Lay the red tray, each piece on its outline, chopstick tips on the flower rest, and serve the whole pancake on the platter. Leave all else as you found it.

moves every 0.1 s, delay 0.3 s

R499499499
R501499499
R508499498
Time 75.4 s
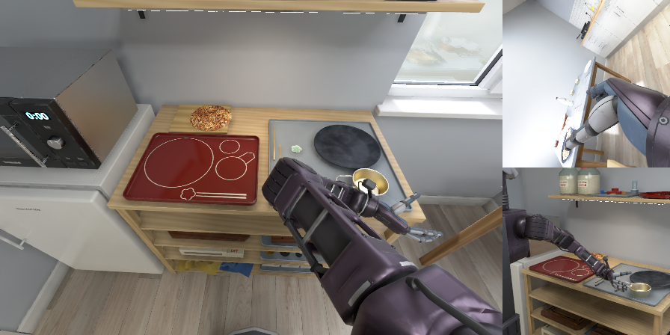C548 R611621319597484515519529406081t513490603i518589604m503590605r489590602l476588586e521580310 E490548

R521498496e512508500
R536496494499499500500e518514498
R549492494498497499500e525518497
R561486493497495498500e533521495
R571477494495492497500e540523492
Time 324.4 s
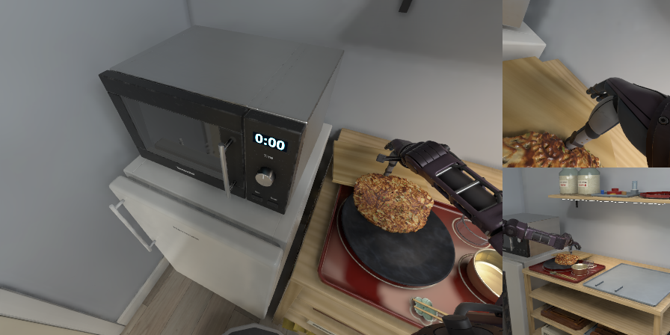C548 R608624367508597523533475591081t513491603i518589604m503590605r489589602l477587586e608580270 E490548

hold
Rt500500501
hold
hold
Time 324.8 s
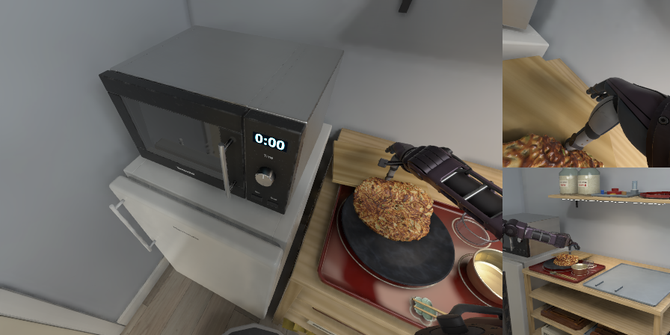C548 R608624364508597523532475592081t513489603i518589604m503590605r489589602l477587586e610576267 E490548

hold
R497498493
R495497487500499500500
R494496484
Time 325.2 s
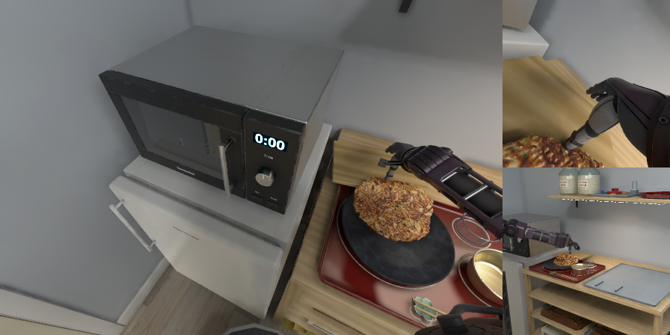C548 R608624364508597523532476592081t513490603i518589604m503590605r489589602l477587586e610576267 E490548

R494497484
R494497485
R494497485t500499500
R494497485500499500500
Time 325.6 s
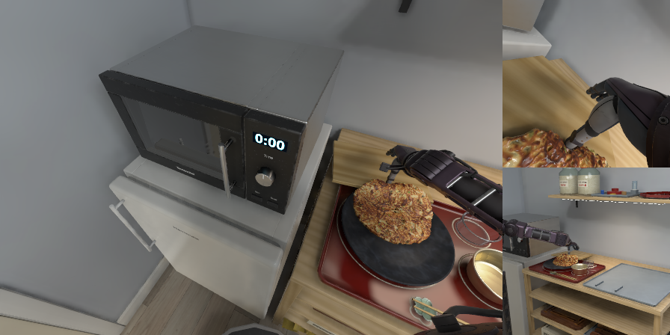C548 R606623359508597523531476592081t513490603i518589604m503590605r489589602l477587586e613573264 E490548

R494498484t500498499
R495499485
R495499486
R494491492501500500500
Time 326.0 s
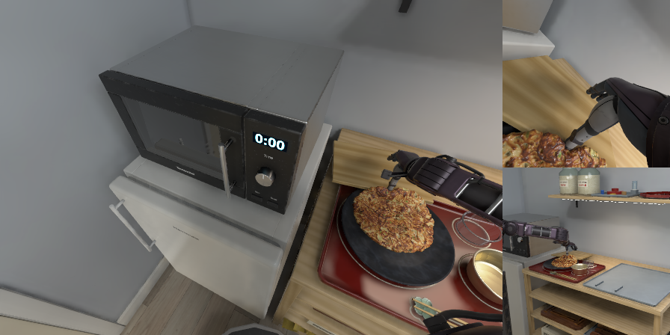C548 R604622353508597523531475592081t513490603i518589604m503590605r489589602l477587586e615565261 E490548

R494483497502501499500
R495479501503501499500
R496481501503501499500t500501501
R498488501
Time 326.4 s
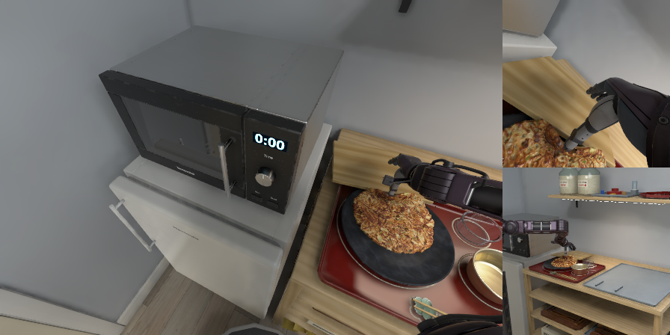C548 R602620349508597525531474592081t513489603i518589604m503590605r489589602l477587586e616552262 E490548

hold
hold
hold
hold
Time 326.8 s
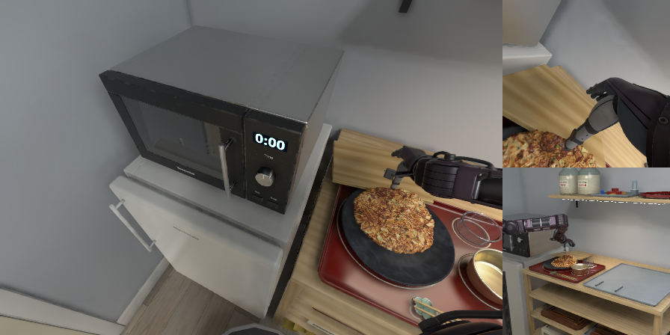C548 R601614349509596528531471590081t513490603i518589604m503590605r489589602l477587586e616544263 E490548

hold
R498500500
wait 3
R487501499504501499500t500513501i500488501m500488500r500487500l500490505
R473503498508502498500
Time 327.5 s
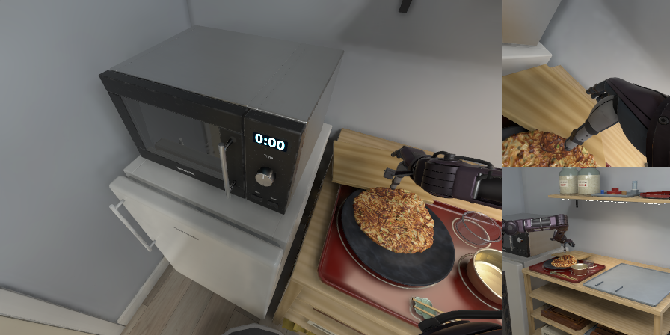C548 R601614349509596527531471590081t513490603i518589604m503590605r489589602l477587586e616544263 E490548

R461505496512503497500t500512501i500487501m500489500r500488500l500490504
R454506496514504497500i500489500m500489500r500488500l500490502
R448506497516505497500t500506499i500491500m500489500r500495500l500495501
R447508498517504496500t500501500i500495499m500497499r500496500
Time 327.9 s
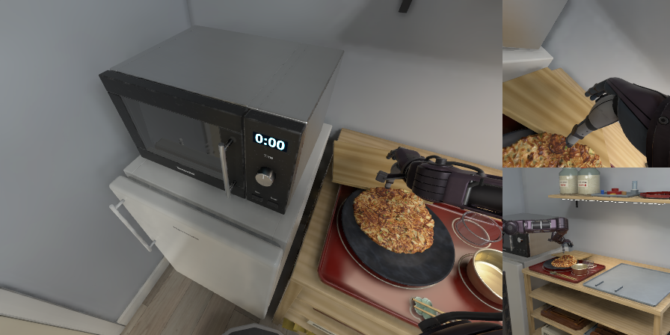C548 R596614349511594532532466588071t513497604i518579606m503581606r489580602l476580590e616552262 E490548

R454514501517504495500t500498499i500498500m500496500r500497500l500498500
R464519504515504495500t500501499i500499500e458560495
R477521507511503496500t500505499e462548492
R489519508508502496500t500504500i500496500m500498500e470533491
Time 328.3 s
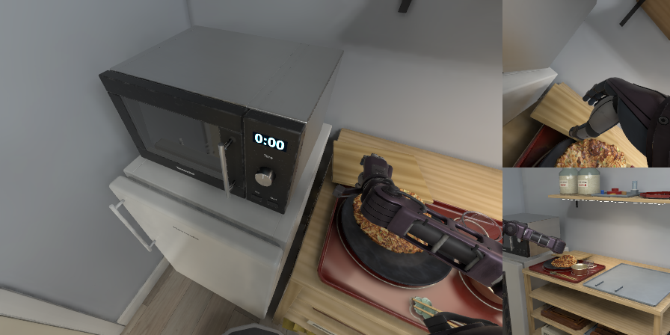C548 R577617348518584551535446577051t513506605i518569605m503570605r489571602l476572592e608587259 E490548

R497516509505501497500t501522497i500487498m500493498e482518495
R500514509503500498500t500506500i500497500m500498500
R502511510t499500500i500504500m500501500
R504509509501500500500t499492501
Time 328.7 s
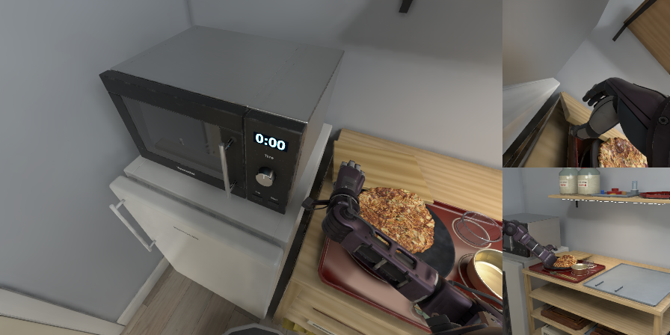C548 R567624351526573563535432565047t513508605i518567605m503568606r489568602l477570592e593608256 E490548

R502506506501500500500
hold
hold
R499499499
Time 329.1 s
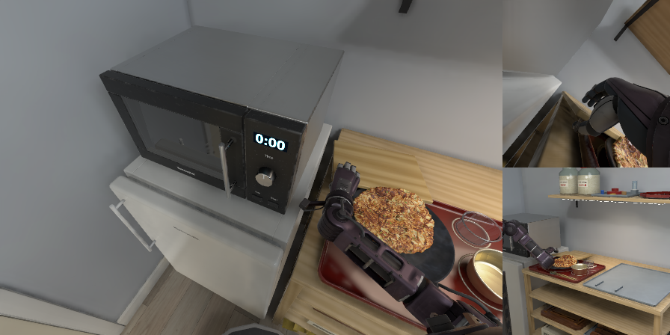C548 R568630355527571565534430563042t512512605i518567605m503567605r489568602l477570592e589610257 E490548

hold
Rt500506500i500495500m500495500r500495500l500496500
hold
Ri500495500m500495500r500495500l500496500
Rt500506500i500495500m500495500r500495500l500496500
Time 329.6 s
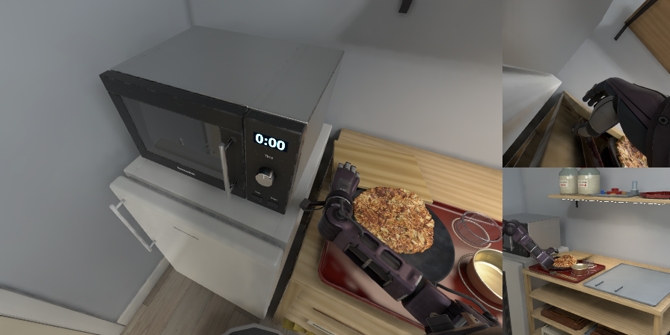C548 R568630356527571565534429562044t512511605i518568605m503567605r489568602l477569592e589611257 E490548

Rt500505500i500495500m500495500r500495500l500496500
Rt500505500i500495500m500495500r500495500l500495500
Rt500506499i500495500m500495500r500495500l500495500
Rt500506499i500495500m500495500r500495500l500495500
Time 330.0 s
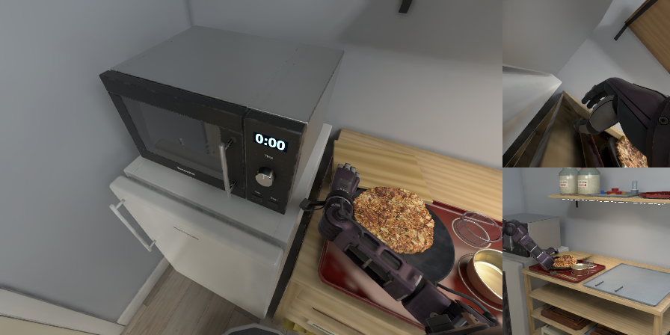C548 R568630356527571565534429562029t512519605i518560605m503560605r489560602l476563592e589611257 E490548

Rt500505500i500495500m500499500r500495500l501495500
Rt500499500i500495500r500495500l501495500
Rt501506498i500496499m500496499r500498500l500494500
Rt503523491i499489496m501492497r501496499
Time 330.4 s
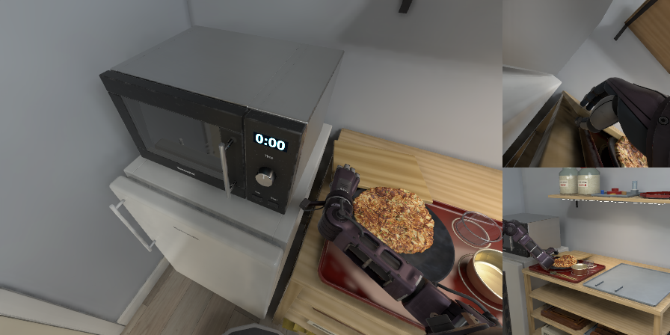C548 R568630356527571565534429562020t512524604i518555605m503557606r489555602l476558592e589611257 E490548

Rt505536482i499481492m501489496r501494498
Rt505538478i499480491m501487494r501492497
Rt505537479m500486494
hold
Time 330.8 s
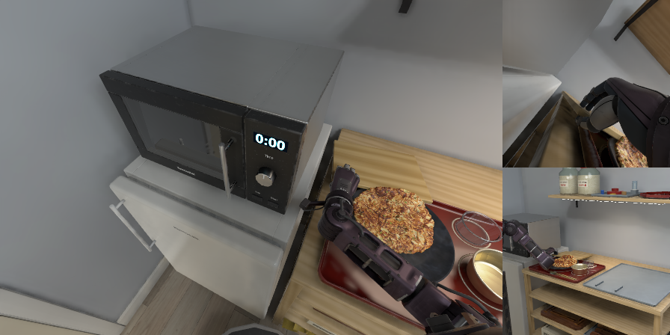C548 R568630356527570566533429562016t513526604i518553605m503556605r489555603l476552592e589610257 E490548

Rt504534481i498480491m500485494
hold
hold
R500499500
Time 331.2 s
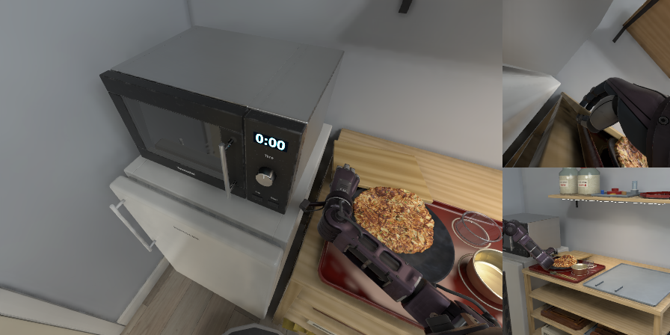C548 R568630356528569567532428561014t513528603i517553605m503557605r490555603l476551592e589611257 E490548

R501496500498500502500
R501495500499500501500
R500495500i503479491
R500496500
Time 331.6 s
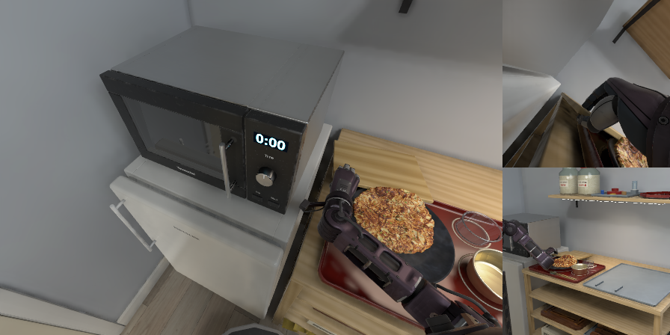C548 R568629356528569567532427561014t512528603i513553604m503556605r490555602l476551592e589611257 E490548

R500498500498501502500
Ri495482492
hold
hold
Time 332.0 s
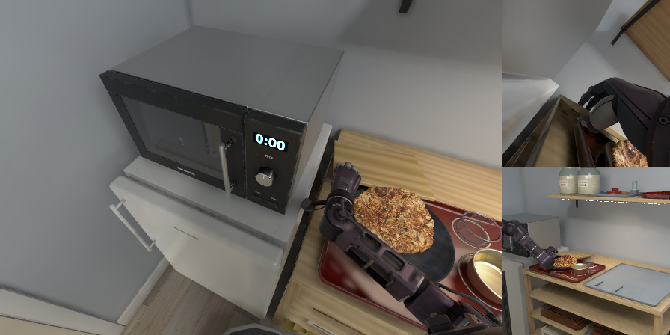C548 R569627356528568568531427560012t513529603i524551605m504555605r490554602l476551592e590610257 E490548

R504501504
R510501508
R514501510
R514501511498501502500t506534481i494481491
R514501511
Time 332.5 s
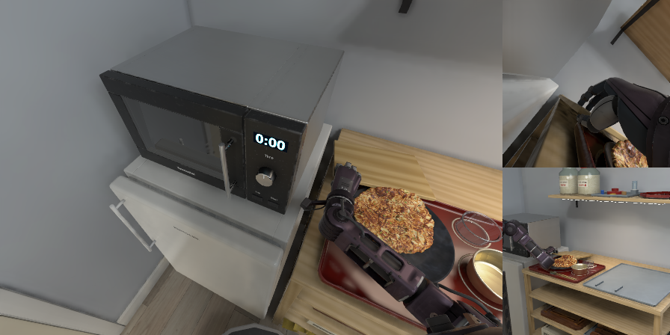C548 R569627356528568568532427560012t513528603i523551605m503555605r490554602l476551592e590610257 E490548

R513501511497501501500
R513501510497501501500
R512501509e505494507
R508501506498501502500e504495506
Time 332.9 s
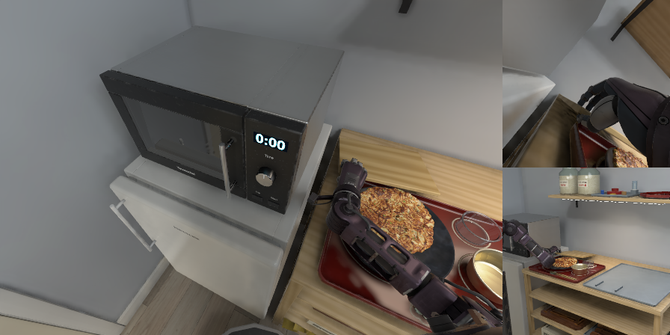C548 R575627360528567568532426559012t513528603i523551604m503555605r490554602l476551592e591609259 E490548

hold
Rt506534481i494480491
hold
hold
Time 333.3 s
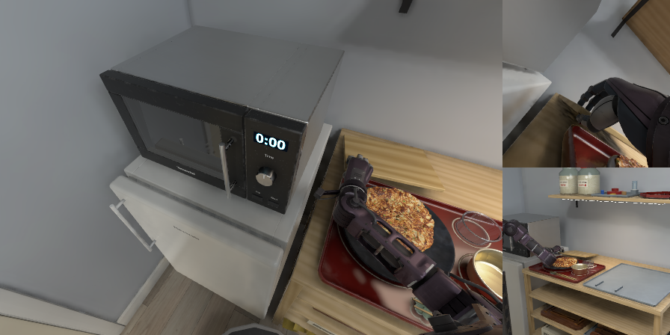C548 R579627364529568568533426559012t513528603i523551604m503555605r490554602l476551592e592607261 E490548

R499501508497503501500i502482493r501492497
R499502515497505502500
R499502518497506502500
R499502518497506502500i497481491r500493497
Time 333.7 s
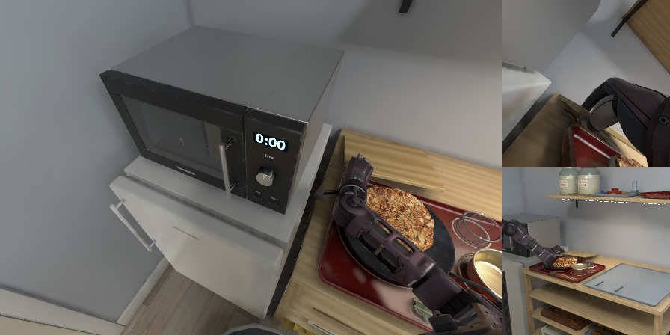C548 R580627364529568568533426559013t512528603i513552604m503555605r490554602l476551592e592607261 E490548

R499503517497506503500
R499505515496505504500
R500509510493503505500
R500512506491502506500i495480491r500495498
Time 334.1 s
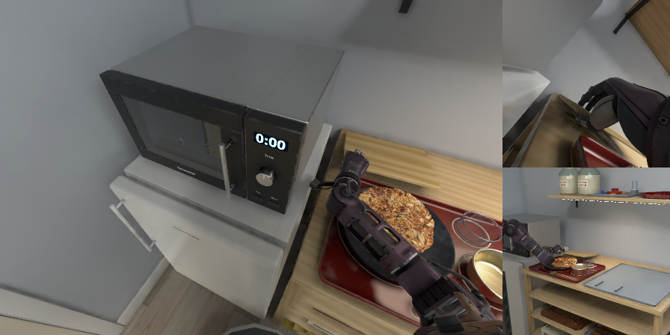C548 R579628371535568564537427557013t514528603i522551605m504555605r491553602l476551592e585610269 E490548

R500513503491501507500
R501513502491500507500t505539478i496481491m500487495r500496499
R501508501493500506500t506540478i500482493m501487495
hold
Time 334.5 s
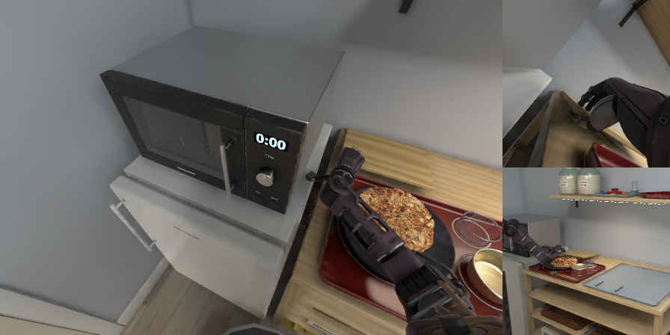C548 R579630374535572560542431559016t514524604i521551604m504555604r490553601l476551592e582610272 E490548

hold
hold
Rt504533486i502485495m500489497r500497499
Rt501512497i501495499m500496499r500499500
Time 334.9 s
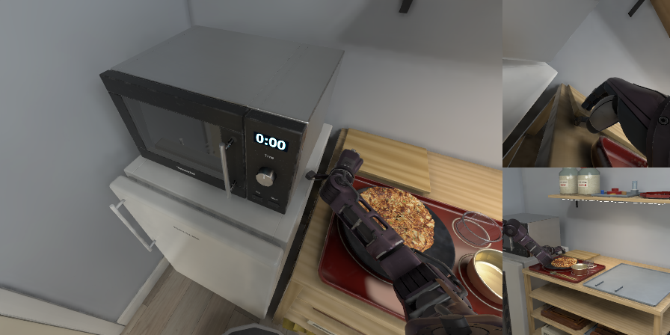C548 R579633374532577556545436563020t513522605i515553605m504557605r490554601l476551592e582610273 E490548

Rt500499500i499501500m500501500r500501500l500501500
Rt500498500i499503500m500502500r500503500l500503500
Rt500498500r500502500
hold
Rm500498500r500499500
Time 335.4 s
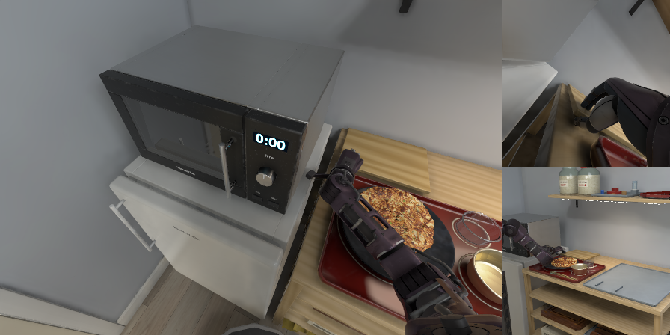C548 R579633374531577555545437563021t514522605i516553605m504557605r490554602l476551592e582610273 E490548

R498500498t500497500i499500500m500497500
R496500496499500500500i499499500
R494500494t499496500m500497499
R494500494i500499500
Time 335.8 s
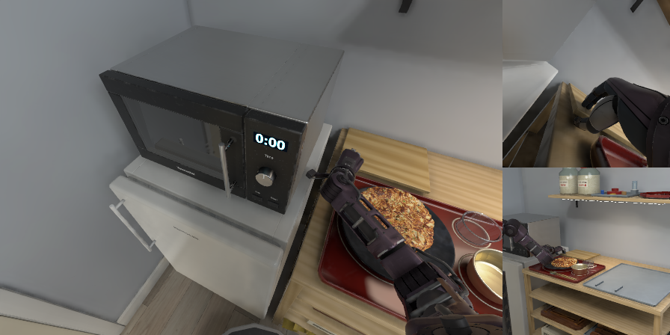C548 R579633374530579554547439564023t514522604i515556605m504559605r490556601l476554592e582610273 E490548

R494500494t499495501
R495500494e503499498
R495500494499500501500t500495500
R495500494
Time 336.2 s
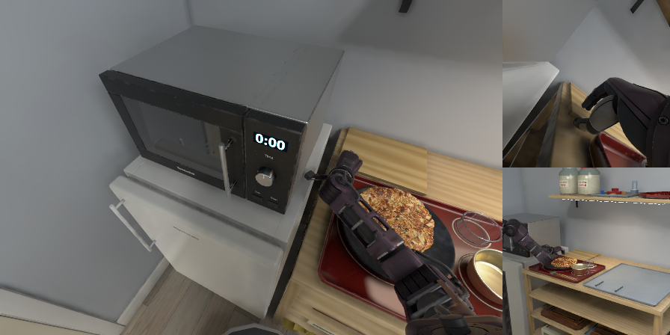C548 R577633372530579553547439564022t514521604i514554605m504556605r490555601l476554592e582610272 E490548

Rt500496500
R498500498
hold
Rt500497500
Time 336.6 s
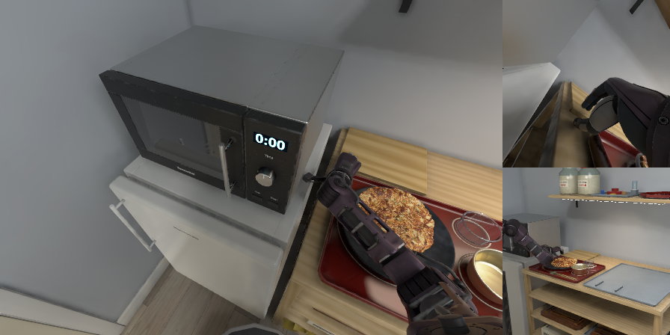C548 R576633370529580553547440565022t514521604i515554605m504556605r490555601l476554592e583610271 E490548

Rt500498500
R500495503500499500500t500482500i500515500m500512500r500514501l499516500
R500487509499497501500t499478500i501518500m499512501r500515501l500518500
R503480518499495503500t499478499i502516500m499513500l501517500
R507480528499493504500t499492500i502508500m499508500r500508500
R510485536499493504500t499503500i502503500m500505500l501503499
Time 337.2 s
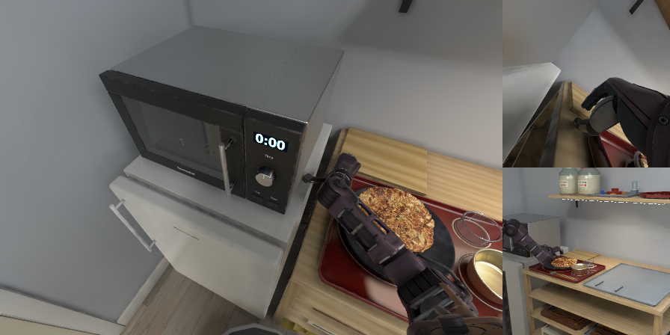C548 R575633370529580553547440565027t514518604i515556605m504558605r490557602l476557592e583610271 E490548

R512493540500493503500t500507501
R513499541500494502500
R513501540500495502500l500501500
R511503535500496502500
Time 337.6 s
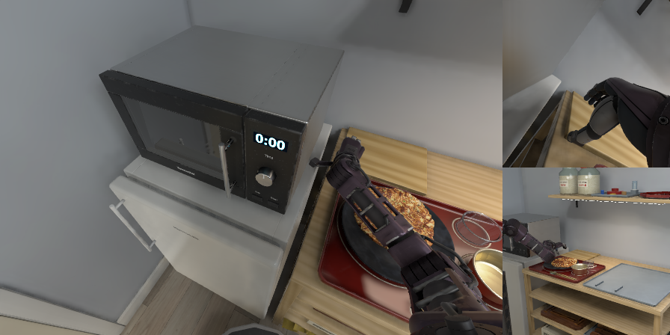C548 R578626381520582553544444570059t513500604i517572605m503572605r490572603l477574592e584605278 E490548

R509507526500497502500t500501500
R507511517500498501500
R504513510
R506511504
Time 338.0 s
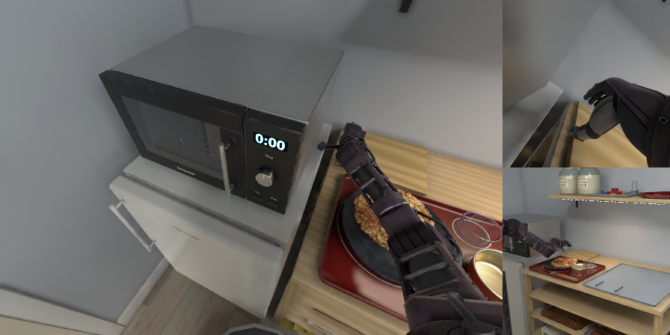C548 R583627397514583554541445573055t513505604i517573605m503572605r490573602l477575592e579599289 E490548

R511505497
R516501492
R519500490
R520500489t496498500
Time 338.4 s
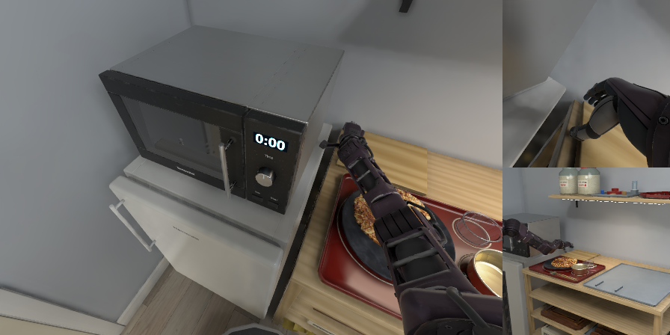C548 R586631403512583554540446574054t513506604i517573605m503572605r490573602l477575592e574597295 E490548

R520500489t495498500
R518500490t494498500
R519500490t493497500e515495492
R518501490
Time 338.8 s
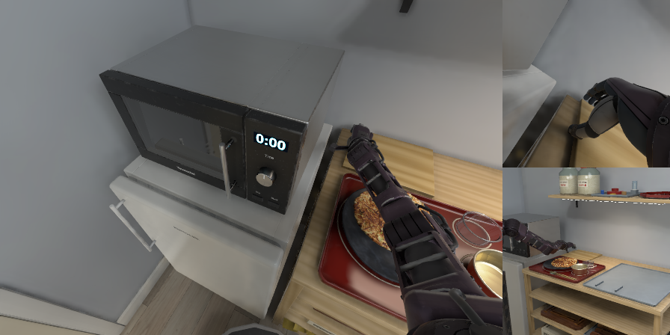C548 R593632400512583554540446574053t516507604i517573605m503572605r490573602l477575592e579597292 E490548

R518500490t493497499
R514500492
hold
Rt495497500
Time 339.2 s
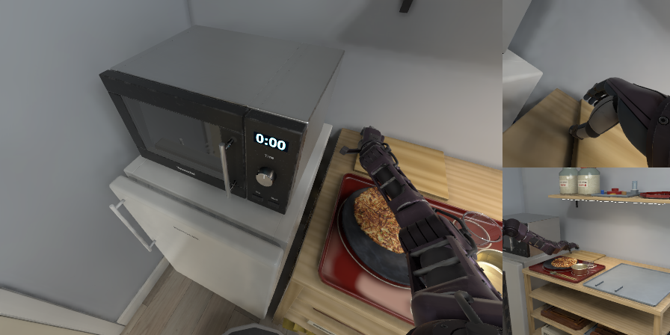C548 R601631396512583554540446574053t514507605i517573605m503572605r490573602l477575592e586595288 E490548

hold
hold
Rt497497500
R500501499
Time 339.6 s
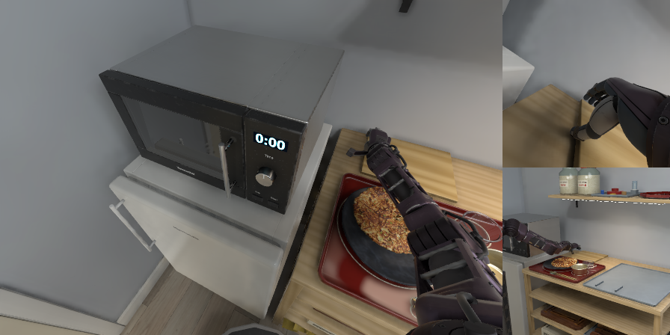C548 R604631395512583554540446574054t512506604i517573605m503572605r490573602l477575592e587595287 E490548

R499495497499499500500t497484498i500512500m500512500r500512500l500510496
R498484494496499500500t498476495i500514500m500517500r500517500l500512495
R503476486493500499500t499476494l500511495
R511477473490499499500t500484494i500507499l500506497
R518483463489498500500t501496498m500503500
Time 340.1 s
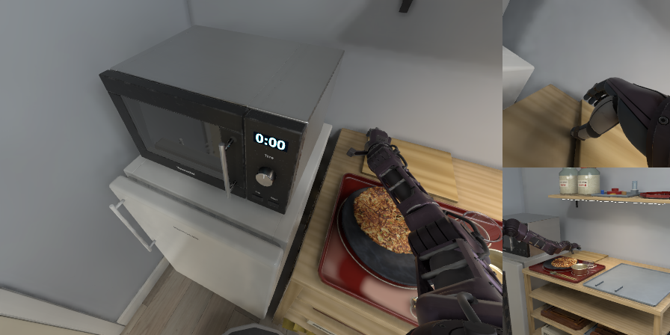C548 R604630394511584553540447575066t510499605i517579606m503578606r490578603l477579590e590593286 E490548

R522489460489498500500t503506503
R524492460489498500500t502508504
R524493461489498500500t502507504
R521493465490499501500
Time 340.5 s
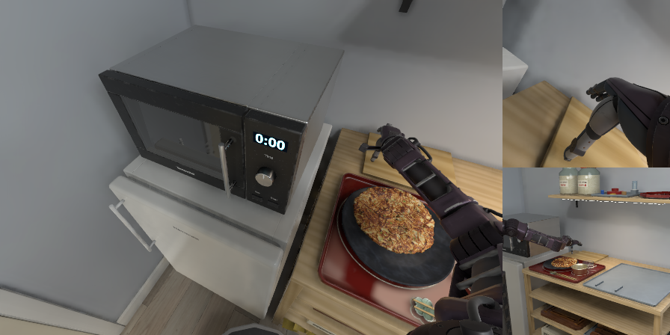C548 R609622382512590542538457582081t511481599i518588604m503589605r490589603l477588586e603582277 E490548

R516495473492499501500
R509497483495499500500
R503498492
R500499498499500500500
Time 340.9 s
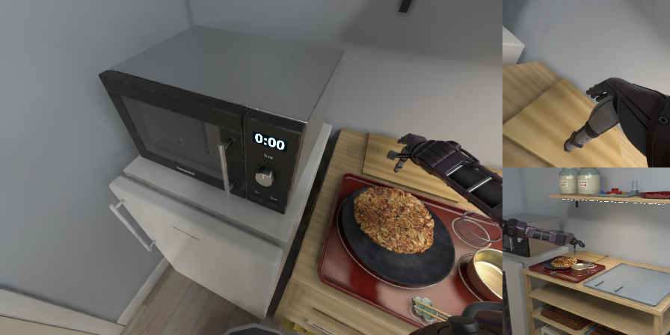C548 R618620368511595530537468587081t513489603i517588605m503590605r490589603l477588586e611572269 E490548

hold
hold
hold
hold
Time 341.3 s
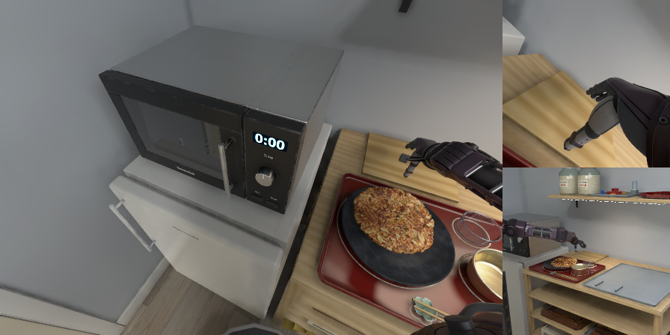C548 R620620364510596526536472589081t513489603i517588605m503590605r490589603l477588586e613567266 E490548

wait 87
R493504498499500500500
R488508497499499500500
R485511496499499500500
R485510496498499501500
R485510496
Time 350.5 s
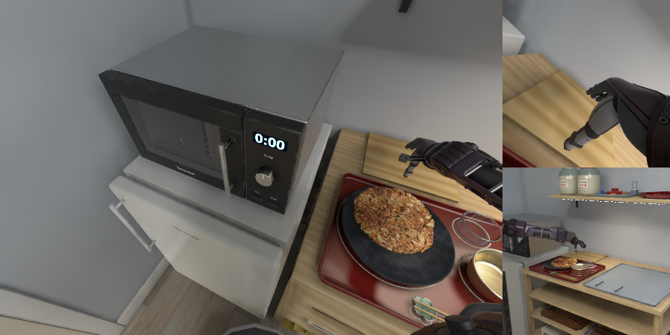C548 R619620364510596525536473589081t513489603i517588605m503590605r490589603l477588586e613567267 E490548

R486509496
R490506494499499500500
R494503493
R496502492
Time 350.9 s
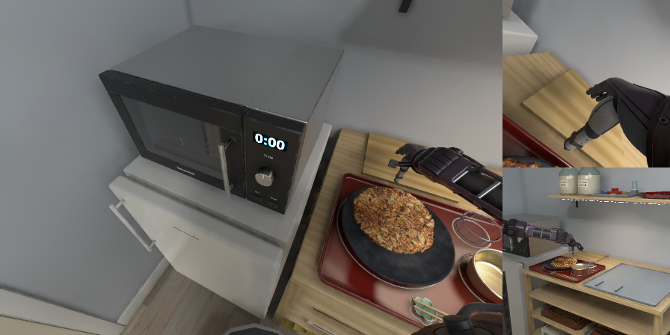C548 R614625362509597523535475590081t513489603i517588605m503590605r490589603l477588586e612569267 E490548

R496502492
R496502492
R496503492t500498500
R497503492
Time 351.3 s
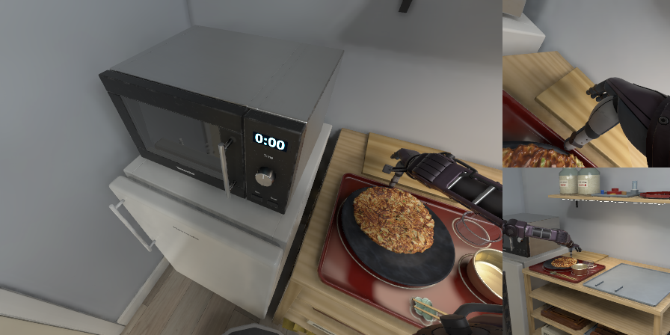C548 R611627360509597522535476591081t513489603i517588605m503590605r490589603l477588586e613569266 E490548

R497503492
R497502492
R496502492
R496502492t499498499
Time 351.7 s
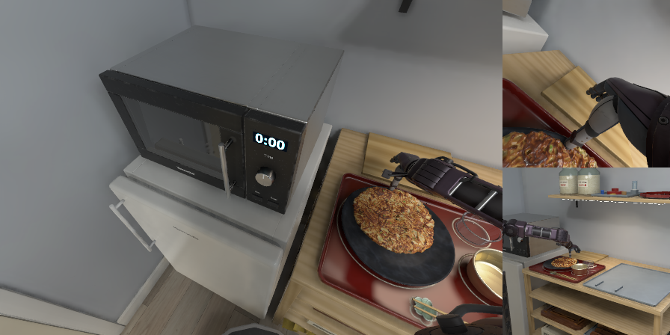C548 R610628357509597522535476591081t513490603i517588605m503590605r490589603l477588586e614567264 E490548

R496502492
hold
R499500498
hold
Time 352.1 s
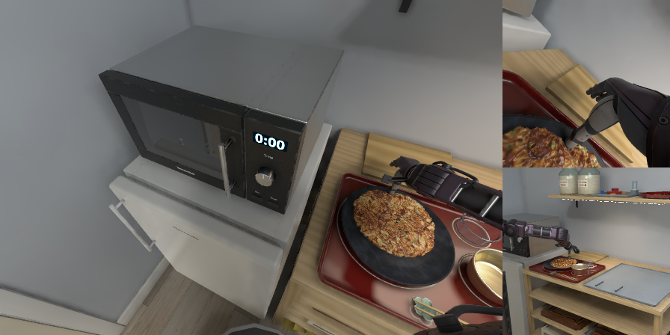C548 R609629353509597522535476591081t513490603i517588605m503590605r490589603l477588586e615565263 E490548

hold
R500490502501500500500t500499500
R501481504502500499500
R503474504503500499500t501499500
R506470503504500498500t501500500
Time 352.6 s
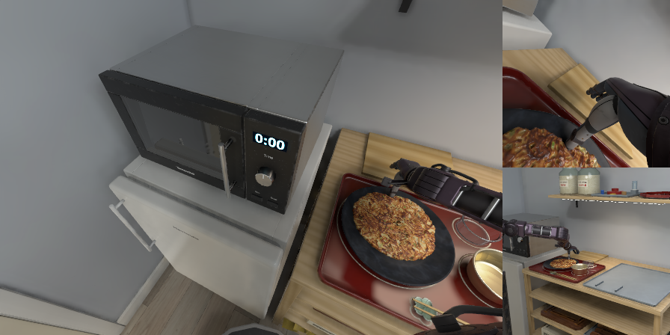C548 R608629352509597522535476591081t512489603i517588605m503590605r490589603l477588586e615564262 E490548

R510462502506499498500t500501500
R512455501508498497500
R513451501509498497500e501459491
R514450502509498497500e499464490
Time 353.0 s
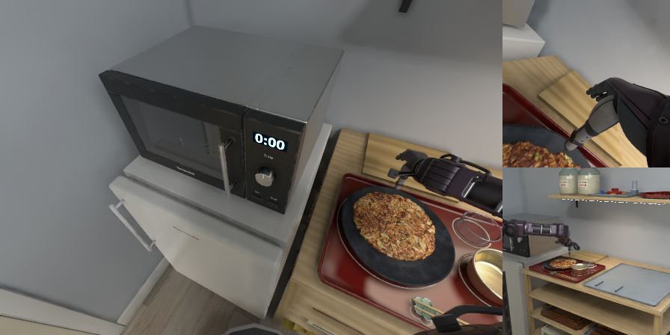C548 R610620354510596526534472590081t513489603i517588605m503590605r490589603l477588586e616558262 E490548

R514451502509498497500
R512455502508498497500
R510463501506499497500
R507473501504499498500
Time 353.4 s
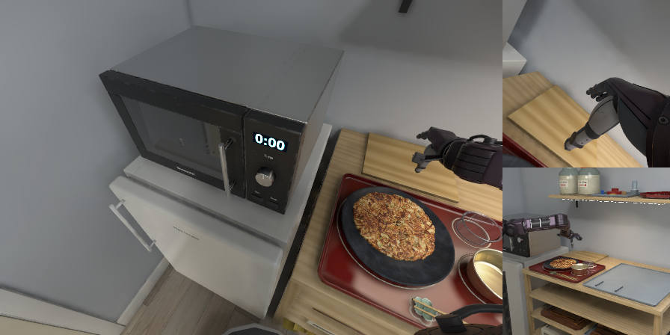C548 R616600355513592538531460586081t512490603i517588605m503590605r490589603l477588586e616541259 E490548

R503486501
R501495500501500500500
hold
hold
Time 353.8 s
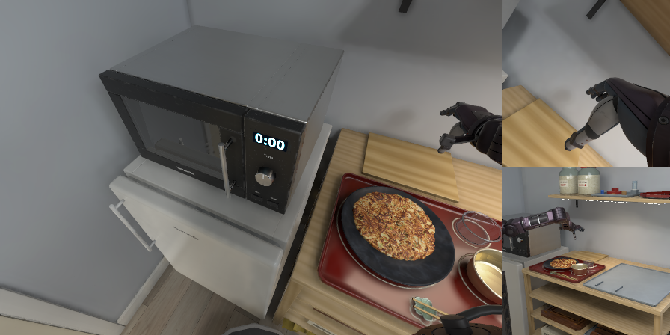C548 R621584356515587546527451583081t512490603i517588605m503590605r490589603l477588586e615532255 E490548

hold
hold
hold
hold
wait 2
